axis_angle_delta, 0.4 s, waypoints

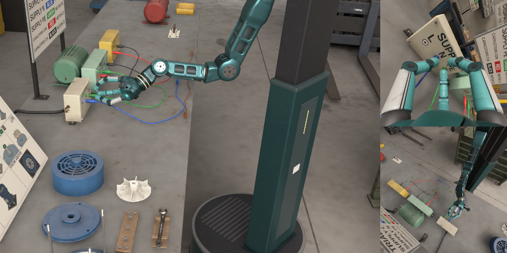R 425 496 85, 74 63 -25, 66 -58 49, 22, tips 0 -20 152, 16 9 152, -17 10 152. Base. Camera -839 1387 815, 58 -65 -49, -72 -69 5

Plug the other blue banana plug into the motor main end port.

position: -2.5 -11.2 1.3; rotation: -0.10 0.41 -0.91 25.2; gripper: 2.3; thumb: 0.0 0.0 0.1; index: 0.1 0.1 0.1; middle: -0.1 0.1 0.1
base: 0.0 0.0 0.0
